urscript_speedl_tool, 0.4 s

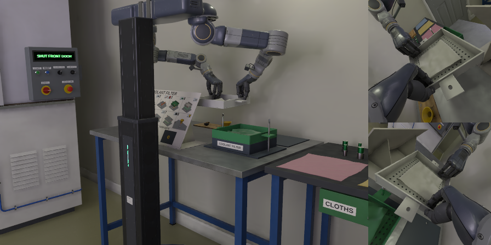R 309 191 1785, 0 100 0, -69 0 73, 0, tips 15 40 124, 21 52 125, 6 52 125, -13 52 121, -27 51 109. L 164 191 1940, 0 100 0, -67 0 74, 0, tips 16 -39 124, 21 -51 126, 2 -51 126, -13 -51 121, -28 -50 109. Base. Camera 1270, 0 17 99, 100 1 0

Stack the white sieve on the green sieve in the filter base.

speedl(in_tool([0.001, 0.000, 0.000, 0.00, 0.00, 0.00]), a=5) # right
rq_move(254) # right
set_thumb([0.000, 0.000, 0.000]) # right
set_index([0.000, 0.000, 0.000]) # right
set_middle([0.000, 0.000, 0.000]) # right
set_ring([0.000, 0.000, 0.000]) # right
set_little([0.000, 0.000, 0.000]) # right
speedl(in_tool([0.000, 0.000, 0.000, 0.00, 0.00, 0.00]), a=5) # left
rq_move(255) # left
set_thumb([-0.001, 0.003, 0.002]) # left
set_index([0.000, 0.000, 0.000]) # left
set_middle([0.000, 0.000, 0.000]) # left
set_ring([0.000, 0.000, 0.000]) # left
set_little([0.000, 0.004, -0.002]) # left
set_base([0.005, -0.024, 0.003])
